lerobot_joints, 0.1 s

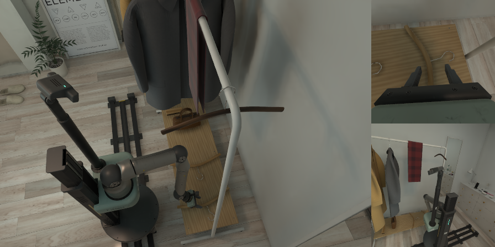R joints -14 95 -16 101 4 -48 19, 494 -64 117, 57 -14 -81, -8 -99 11, 60. Torso joints 328. Base. Camera 354 -625 2085, 8 52 -85, 98 -20 -4
{"j1.pos": -13.9, "j2.pos": 95.3, "j3.pos": -16.1, "j4.pos": 101.4, "j5.pos": 3.9, "j6.pos": -48.2, "j7.pos": 19.3, "grip.pos": 55, "t1.pos": 328.2, "forward.pos": 0.0, "left.pos": 0.0, "turn_left.pos": 0.0}

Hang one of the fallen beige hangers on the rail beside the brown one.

{"j1.pos": -13.2, "j2.pos": 96.4, "j3.pos": -15.7, "j4.pos": 100.1, "j5.pos": 3.4, "j6.pos": -48.4, "j7.pos": 19.6, "grip.pos": 51, "t1.pos": 328.1, "forward.pos": 0.0, "left.pos": -0.1, "turn_left.pos": 0.0}
